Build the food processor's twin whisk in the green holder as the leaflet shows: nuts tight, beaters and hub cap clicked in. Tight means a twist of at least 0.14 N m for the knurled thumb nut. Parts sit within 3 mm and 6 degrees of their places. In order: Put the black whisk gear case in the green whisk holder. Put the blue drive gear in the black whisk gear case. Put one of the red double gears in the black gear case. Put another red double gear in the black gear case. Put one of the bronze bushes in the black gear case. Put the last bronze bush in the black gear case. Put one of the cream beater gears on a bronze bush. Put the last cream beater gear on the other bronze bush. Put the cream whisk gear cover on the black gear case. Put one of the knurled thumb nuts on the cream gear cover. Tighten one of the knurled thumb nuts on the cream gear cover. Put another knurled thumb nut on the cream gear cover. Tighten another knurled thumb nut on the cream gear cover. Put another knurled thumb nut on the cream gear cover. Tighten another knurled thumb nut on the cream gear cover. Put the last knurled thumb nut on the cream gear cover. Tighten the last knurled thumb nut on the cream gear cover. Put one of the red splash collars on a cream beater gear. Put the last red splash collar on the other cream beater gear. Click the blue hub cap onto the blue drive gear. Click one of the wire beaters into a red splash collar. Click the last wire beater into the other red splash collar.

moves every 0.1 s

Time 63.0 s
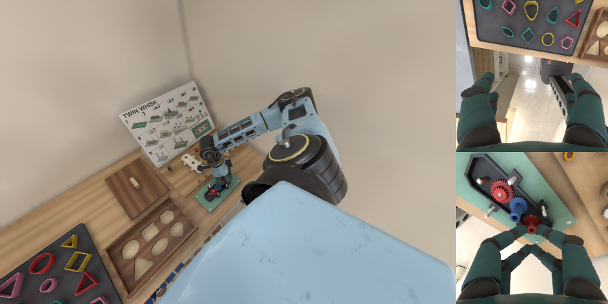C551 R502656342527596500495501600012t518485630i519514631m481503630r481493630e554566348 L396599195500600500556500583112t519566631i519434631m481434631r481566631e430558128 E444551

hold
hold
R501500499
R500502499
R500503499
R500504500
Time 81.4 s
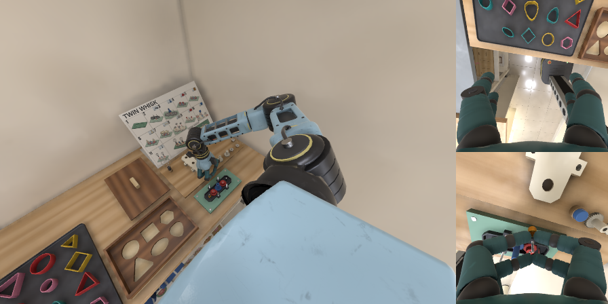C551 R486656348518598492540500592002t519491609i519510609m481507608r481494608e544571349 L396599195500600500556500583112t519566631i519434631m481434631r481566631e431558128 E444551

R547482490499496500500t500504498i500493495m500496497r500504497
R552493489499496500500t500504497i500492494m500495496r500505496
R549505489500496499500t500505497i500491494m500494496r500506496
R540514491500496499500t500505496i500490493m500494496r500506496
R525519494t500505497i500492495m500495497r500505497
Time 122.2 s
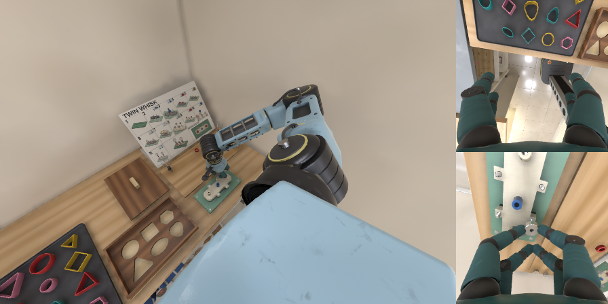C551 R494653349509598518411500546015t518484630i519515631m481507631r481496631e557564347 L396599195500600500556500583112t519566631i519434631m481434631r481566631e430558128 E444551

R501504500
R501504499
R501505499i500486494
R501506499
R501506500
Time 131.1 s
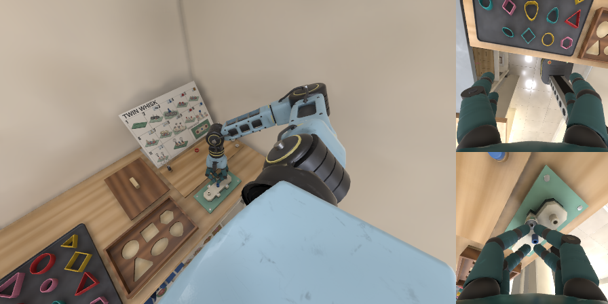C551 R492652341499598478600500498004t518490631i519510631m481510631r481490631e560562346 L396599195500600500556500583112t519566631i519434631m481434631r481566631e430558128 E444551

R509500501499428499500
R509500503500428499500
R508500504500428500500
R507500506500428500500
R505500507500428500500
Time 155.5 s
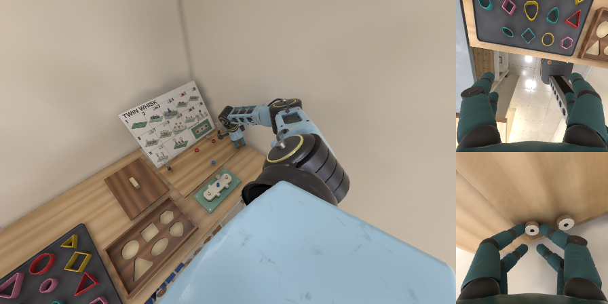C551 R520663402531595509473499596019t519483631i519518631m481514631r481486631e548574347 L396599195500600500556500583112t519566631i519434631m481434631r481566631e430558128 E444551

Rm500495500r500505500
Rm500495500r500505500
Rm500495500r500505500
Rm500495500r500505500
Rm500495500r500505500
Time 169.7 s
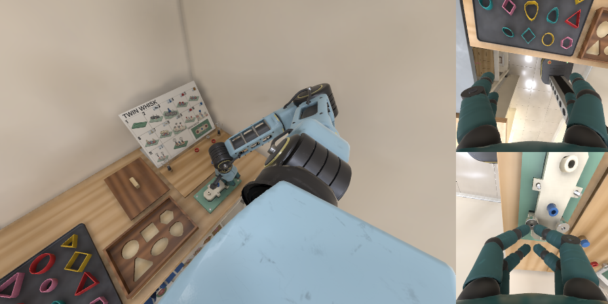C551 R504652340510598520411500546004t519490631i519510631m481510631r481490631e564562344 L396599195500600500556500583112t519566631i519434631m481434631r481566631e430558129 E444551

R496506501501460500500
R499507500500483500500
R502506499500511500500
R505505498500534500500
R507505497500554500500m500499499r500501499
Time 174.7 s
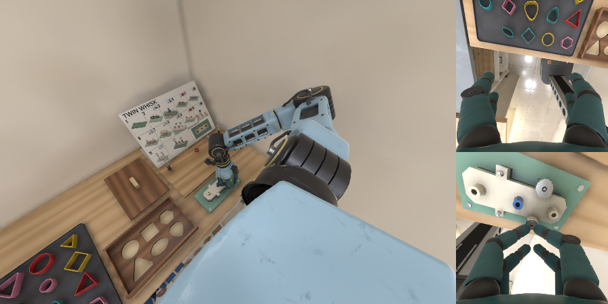C551 R506652335521598493532500595004t519490631i519510631m481510631r481490631e563563344 L396599195500600500556500583112t519566631i519434631m481434631r481566631e430558128 E444551

R502499508501428499500
R500499508500428499500
R498499508500428499500
R496500507500428500500
R495500506500429500500
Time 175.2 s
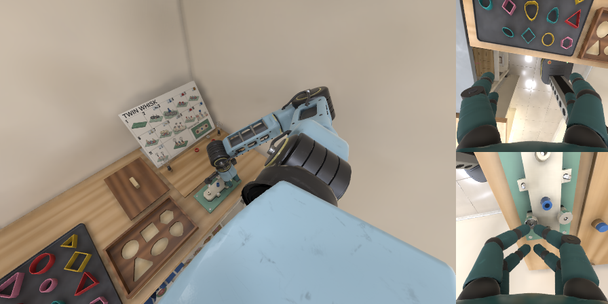C551 R505652339516597515431500573004t519490631i519510631m481510631r481490631e563564344 L396599195500600500556500583112t519566631i519434631m481434631r481566631e430558128 E444551

R494502504500433500500
R494503502500441500500
R496506501500460500500
R499507500500483500500
R503506499500511500500
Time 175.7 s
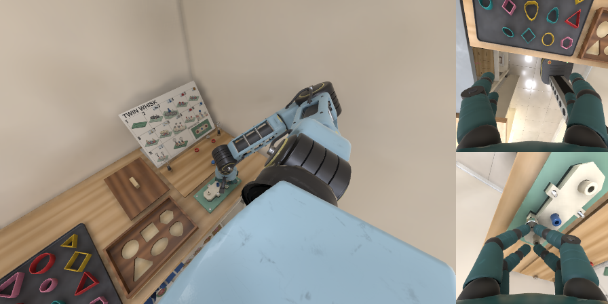C551 R503653341504597522401500517004t519490630i519510631m481510631r481490631e564561344 L396599196500600500556500583112t519566631i519434631m481434631r481566631e430558129 E444551

R505505498500533500500
R507505497500553500500t500500501
R508505495500565500500
R507505494500571500500
R506505492500574500500i500499501
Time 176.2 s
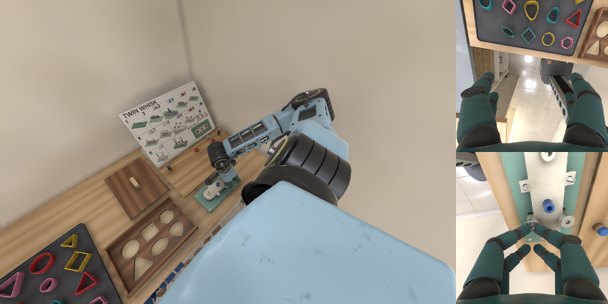C550 R505654339518598511446500584004t518491631i519511631m481510631r481490631e563565345 L396599196500600500556500583112t519566631i519434631m481434631r481566631e430558129 E444551

R504505492501574499500
R503505491500574499500t501499501
R501505491500574499500t501499501i500499501
R499505491500574499500
R497505492500574499500
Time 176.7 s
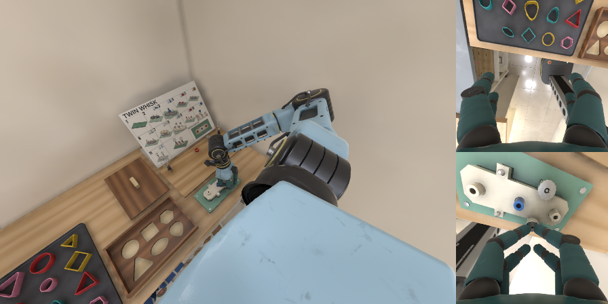C550 R505653335518598489550500587003t518491631i519510631m481510631r481490631e563565345 L396599196500600500556500583112t519566631i519434631m481434631r481566631e430558129 E444551

R495505493499574499500t501498501
R494505494499575500500
R493505496499575500500
R492505498499574500500
R492505500498574500500
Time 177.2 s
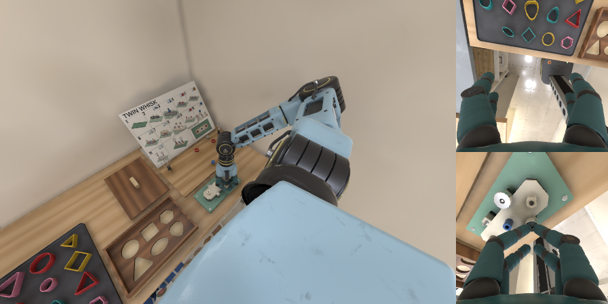C550 R502653333498598479600501495003t519490631i519510631m481510631r481490631e565557345 L396599196500600500556500583112t519566631i519434631m481434631r481566631e430558129 E444551

R492505502498574500500
R493505504498574500500
R494505506498574500500
R495505507498574501500
R497505508499574501500
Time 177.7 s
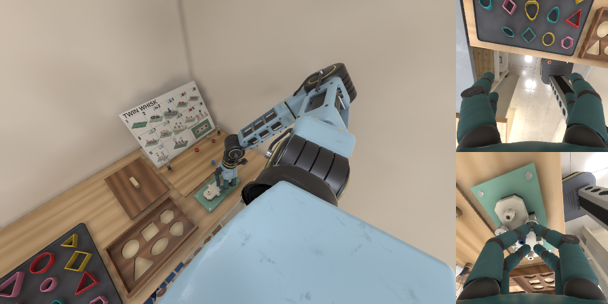C550 R498653335480598492542501409003t519490631i519509631m481510631r481490631e567550344 L396599196500600500556500583112t519566631i519434631m481434631r481566631e430558129 E444551

R499505509499573501500
R500505509499570501500
R502505508499562502500
R502505506499542502500i500501501
R502505504499522501500
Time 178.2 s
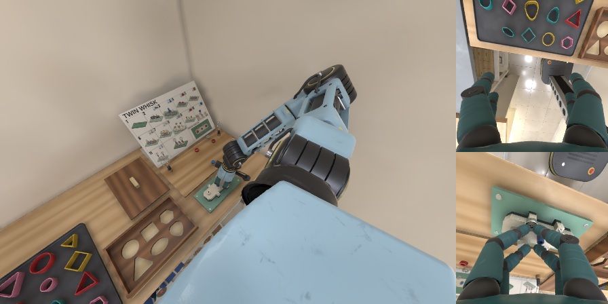C550 R498653338480597510458500409003t519490631i519509631m481510631r481490631e567551344 L396599196500600500556500583112t519566631i519434631m481434631r481566631e430558129 E444551

hold
hold
hold
R501501501
R501498500500498501500i500502500
R500496498500482501500
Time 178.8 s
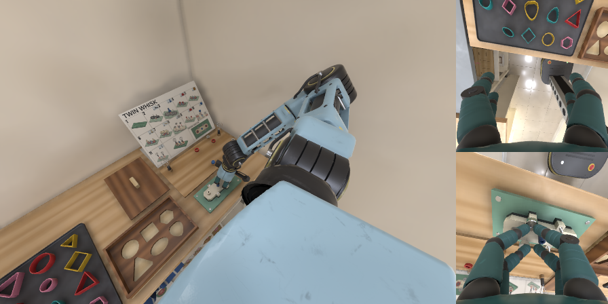C551 R498653338480598509457500410005t519489632i519510631m481510631r481490631e567551344 L396599195500600500556500583112t519566631i519434631m481434631r481566631e430558129 E444551

R500496496500463501500t500499500
R500497493500446500500t499501499i500500499
R501498491500436500500i500499500
R502499491500431500500
R503499492500429501500
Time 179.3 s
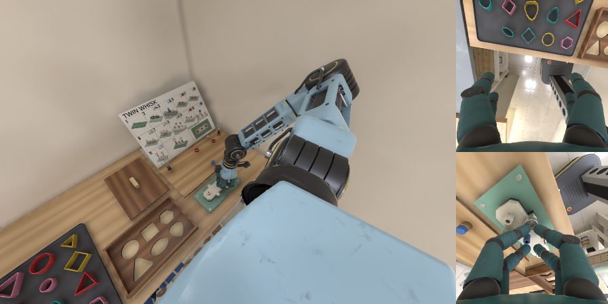C551 R498652335480598491539500408004t518490631i519510631m481510631r481490631e567548344 L396599195500600500556500583112t519566631i519434631m481434631r481566631e430558129 E444551

R505500493500429501500
R507500494500429500500
R509500494500428500500
R509499496500428500500
R509500498499428500500
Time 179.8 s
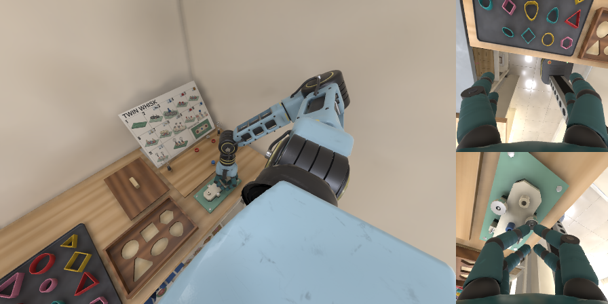C551 R502652332498598478600500491004t518490631i519510631m481510631r481490631e566554344 L396599195500600500556500583112t519566631i519434631m481434631r481566631e430558128 E444551

R509500500499429500500
R509500502500429500500
R508500504501429500500e492518501
R507500506501429500500
R506500507500429500500
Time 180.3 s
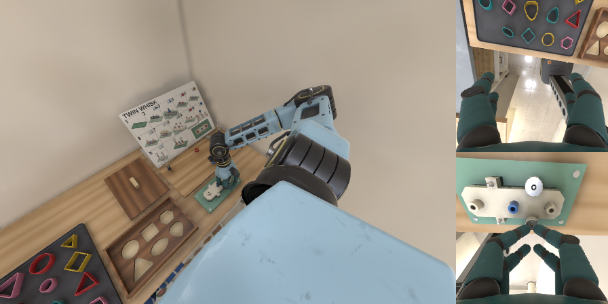C551 R505652334518598488556500583004t518490631i519510631m481510631r481490631e564563344 L396599195500600500556500583112t519566631i519434631m481434631r481566631e430558128 E444551

R504500507500429499500
R503500508500429499500
R500499508501429500500
R499499508500430500500
R497499507500430500500
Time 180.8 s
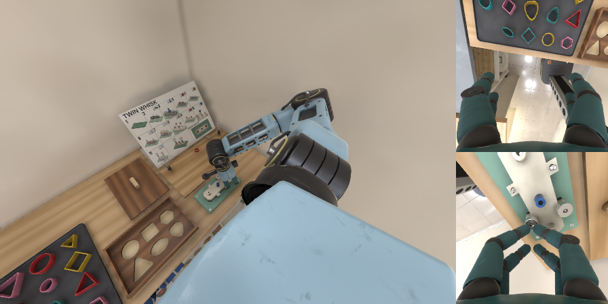C551 R506652338520598510454500589004t518490631i519510631m481510631r481490631e563565344 L396599195500600500556500583112t519566631i519434631m481434631r481566631e430558128 E444551

R496500506500430500500
R495502505500434500500
R495504503500441500500
R496506501500461500500
R499507500500483500500
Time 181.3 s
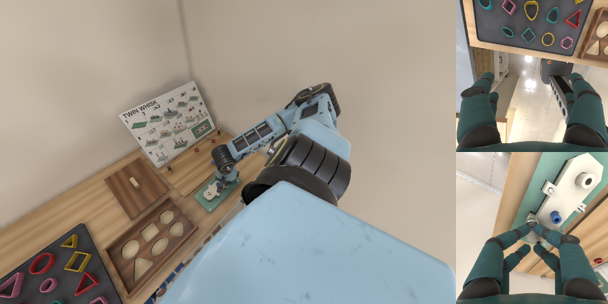C551 R503654340505598522403500524004t518489631i519510631m481510631r481490631e564562344 L396599195500600500556500583112t519566631i519434631m481434631r481566631e430558129 E444551

R502506499500511500500
R505506498500533500500
R507506496500552500500t501501500
R507505495500564500500
R507505493500571499500
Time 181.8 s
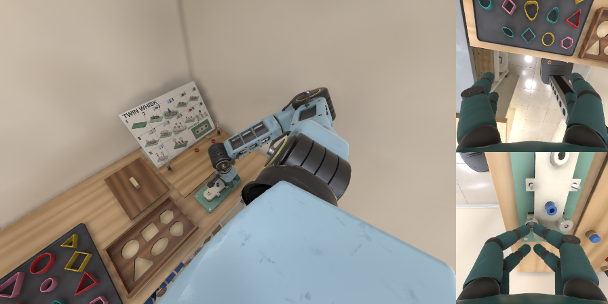C550 R505654339516598515434500575004t518490631i519510631m481510631r481490631e563565344 L396599196500600500556500583112t519566631i519434631m481434631r481566631e430558129 E444551

R505505492500573499500
R503505491500573499500t502501501i500501501
R502505490500573499500
R500506491500573499500
R498506492500573499500
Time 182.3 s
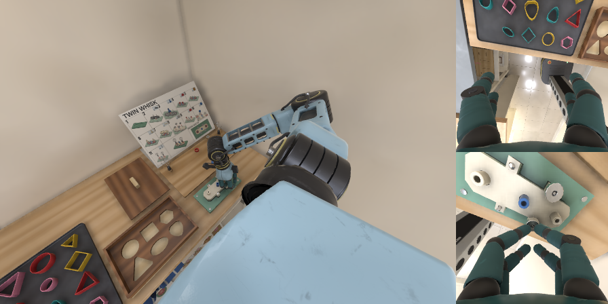C550 R506654335520598492534500594004t518491631i519511631m481510631r481490631e562566345 L396599196500600500556500583112t519566631i519434631m481434631r481566631e430558129 E444551

R496506493500573499500
R495506494500573499500t502499500i500499500
R494506496499573499500
R493506498499574500500
R492506500499574500500t501499501i500498501
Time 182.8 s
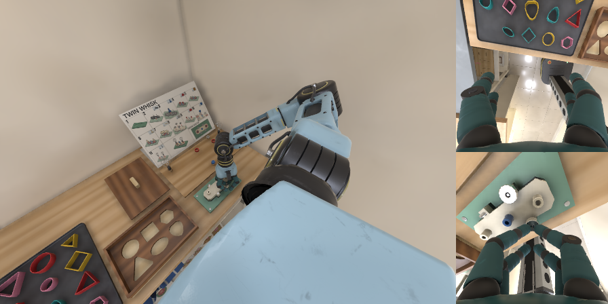C550 R502654333502598479599501514004t519491631i519511631m481510631r481490631e565560345 L396599196500600500556500583112t519566631i519434631m481434631r481566631e430558129 E444551

R492505502499574500500
R493505504498573500500t501499501
R494506505498573500500i500498501
R495506507498573501500t500499501
R496506508499573501500
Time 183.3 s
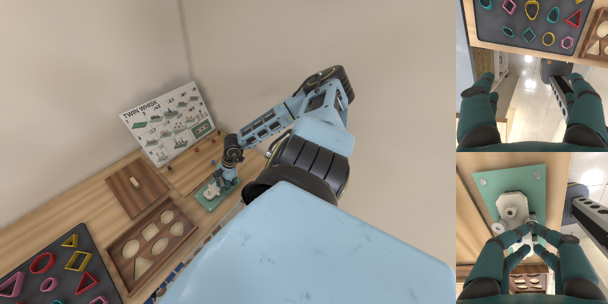C550 R499654335482598488559501419004t519489631i519510631m481510631r481490631e567551345 L396599196500600500556500583112t519566631i519434631m481434631r481566631e430558129 E444551

R498506509498573501500
R499506509498572501500
R501506509499569501500t501500500
R502506508499561501500
R502506506499542502500
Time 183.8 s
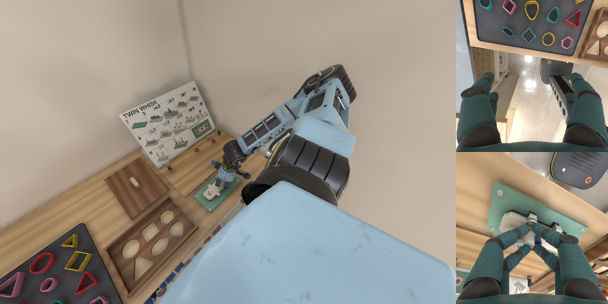C550 R498654338480598508465501406004t518489632i519509631m481510631r481490631e567551344 L396599196500600500556500583112t519566631i519434631m481434631r481566631e430558129 E444551

Rt501501500i500501500
R502506502500508501500
hold
Rt501501500i500501500
R501505500
R501501500i500501501
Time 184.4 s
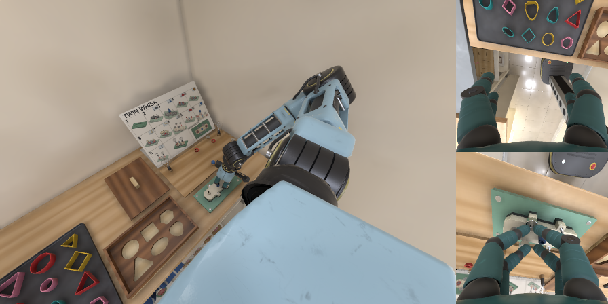C550 R498654339480597511456501410004t518490631i519510631m481510631r481490631e567552344 L396599196500600500556500583112t519566631i519434631m481434631r481566631e430558129 E444551

R501498500499499501500
R501496498499485501500i500501501
R500495496500468502500t501501500
R500496493500452502500t500500499
R501498492500444502500t499500500
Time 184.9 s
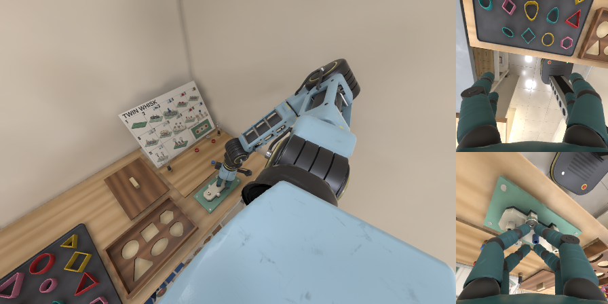C551 R498652336476597501494500400004t519491631i519510632m481510631r481490631e567548344 L396599195500600500556500583112t519566631i519434631m481434631r481566631e430558129 E444551

R502499493500440502500i500500499
R503500493499438502500
R504500494499437502500
R505500494498437503500
R506499494498437502500
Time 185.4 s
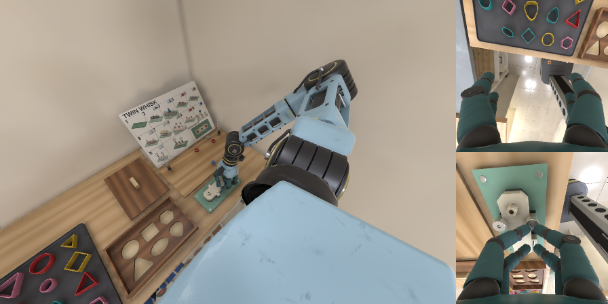C551 R499653333483596479576500435004t518490631i519510631m481510631r481490631e566548344 L396599195500600500556500583112t519566631i519434631m481434631r481566631e430558128 E444551

R507499495498437502500
R507499497498437501500
R508500499498438500500
R507501500498442500500
R507504501498448500500
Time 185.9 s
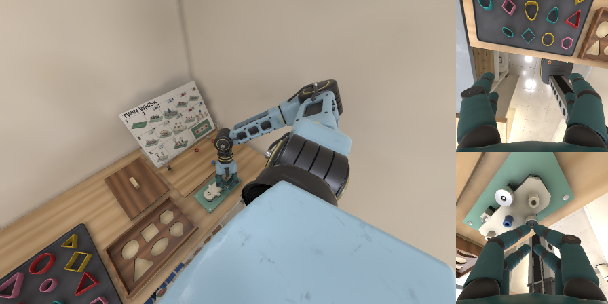C551 R503652332506595471598500521004t518490631i519510631m481510631r481490631e565559344 L396599195500600500556500583112t519566631i519434631m481434631r481566631e430558128 E444551

R505510500498465500500
R503514499499484499500
R501513499500504499500
R500513499500518500500i500499501
R499512499499531500500t501498501i500498501
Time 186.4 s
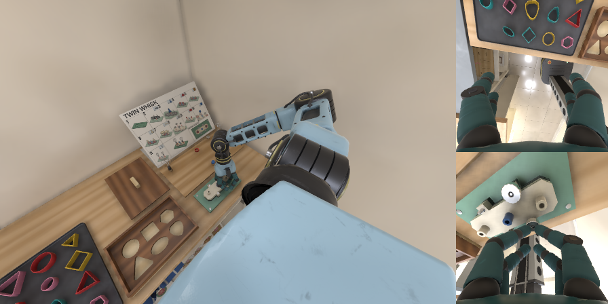C550 R503654334509596472595500530004t518491630i519512630m481510631r481490631e564565345 L396599196500600500556500583112t519566631i519434631m481434631r481566631e430558130 E444551

R498512499498540500500
R497512500498545500500i500498502
R497512500498547500500i500498502
R496512501498548500500
R496512501497548500500t502498502i500498503
